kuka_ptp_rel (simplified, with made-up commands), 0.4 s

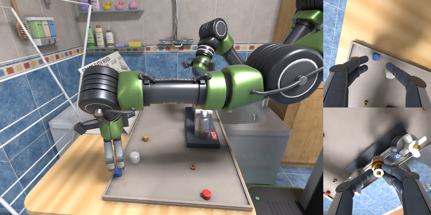R joints -21 24 113 23 -103 156, 533 -4 144, -2 -1 -100, -53 -85 2, 18, tips 0 -17 146, 12 18 146, -12 19 147. L joints 10 59 34 40 -87 98, 778 273 65, 0 0 -100, 30 -95 0, 39, tips 0 28 145, 12 -28 147, -12 -28 147. Torso joints 533. Base. Camera 606 650 406, 11 -90 -43, -99 -11 -3

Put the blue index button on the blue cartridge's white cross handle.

R: PTP_REL {A1 8.74, A2 0.49, A3 8.26, A4 1.56, A5 -3.70, A6 1.36}
R: GRIP(29.4)
R: SET_thumb({thumb_x 0.0, thumb_y -4.7, thumb_z 0.1})
R: SET_index({index_x 0.0, index_y 1.8, index_z 0.0})
R: SET_middle({middle_x 0.0, middle_y 1.9, middle_z -0.9})
L: GRIP(40.8)
